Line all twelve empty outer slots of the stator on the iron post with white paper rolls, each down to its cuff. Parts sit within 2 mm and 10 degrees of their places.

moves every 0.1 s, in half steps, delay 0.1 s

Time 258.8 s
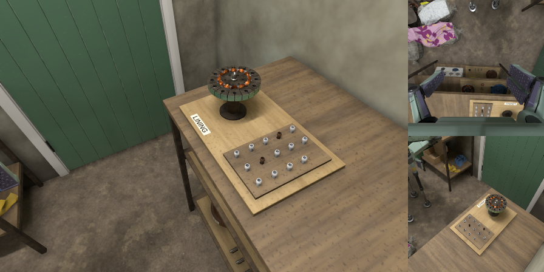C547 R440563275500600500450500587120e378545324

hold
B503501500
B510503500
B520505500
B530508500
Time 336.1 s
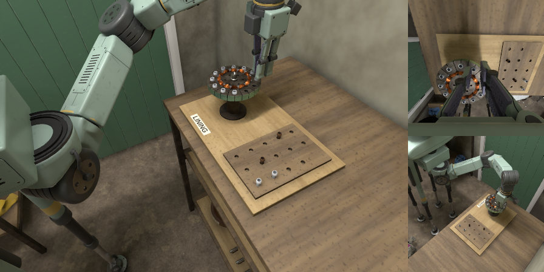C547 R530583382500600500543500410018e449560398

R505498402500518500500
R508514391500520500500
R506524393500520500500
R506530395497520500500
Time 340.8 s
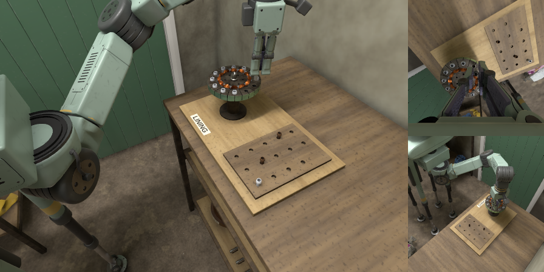C547 R527580379500600499500499400010e448560398

R501512499
hold
R500502500
hold
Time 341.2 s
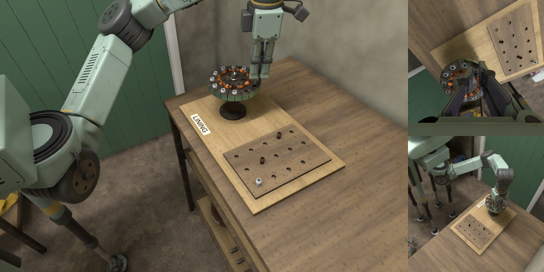C547 R527582379500600500500500400010e448560399

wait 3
R500510500
R499518499
R500524500
R500526500e489498503
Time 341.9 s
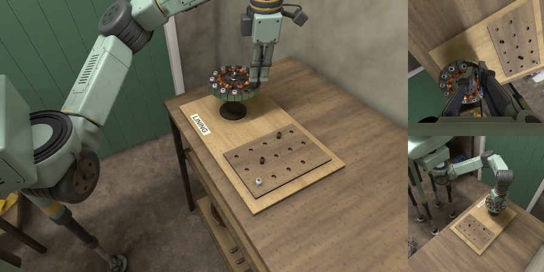C547 R527585379500600500500500400010e447562400

R500520500e484488498
R499512501500500500504e489488497
R500506500e493494499
hold
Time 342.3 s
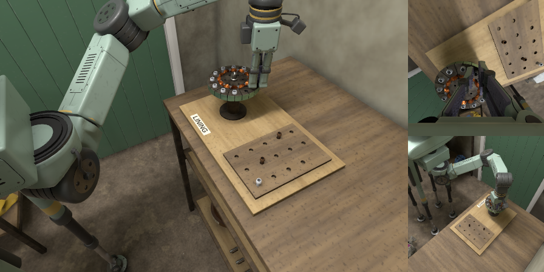C547 R527589379500600500500500400013e445560399

hold
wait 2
R500490500
R500478497500500500504
R499468479500506500500
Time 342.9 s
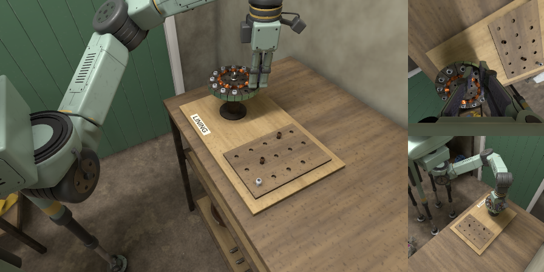C547 R527587379500600500500500400014e445559399

R497466455500514500500
R496480428500518500500
R494498405500518500500
R492514395500518500500
